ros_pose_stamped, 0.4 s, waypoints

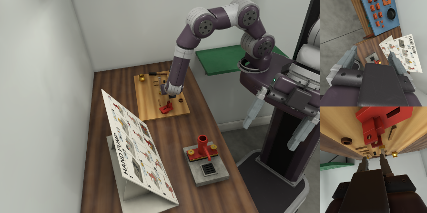R 306 -481 70, -38 -66 -65, 87 -50 1, 36. L 518 141 402, 50 -5 -86, 42 -86 29, 94. Base. Camera 909 292 815, -43 -62 -66, -78 63 -8
right_pose: {position: {x: 0.3059, y: -0.4813, z: 0.0700}, orientation: {x: 0.787, y: 0.454, z: -0.361, w: 0.212}}
right_gripper: {position: 0.0361}
left_pose: {position: {x: 0.5181, y: 0.1410, z: 0.4022}, orientation: {x: 0.933, y: 0.248, z: 0.246, w: 0.092}}
left_gripper: {position: 0.0940}
base: {forward: 0.0000, left: 0.0000, turn_left: 0.000}

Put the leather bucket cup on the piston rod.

right_pose: {position: {x: 0.2734, y: -0.4284, z: 0.0589}, orientation: {x: 0.830, y: 0.477, z: -0.249, w: 0.144}}
left_pose: {position: {x: 0.5176, y: 0.1411, z: 0.4024}, orientation: {x: 0.932, y: 0.248, z: 0.246, w: 0.093}}
base: {forward: 0.0001, left: -0.0002, turn_left: 0.000}
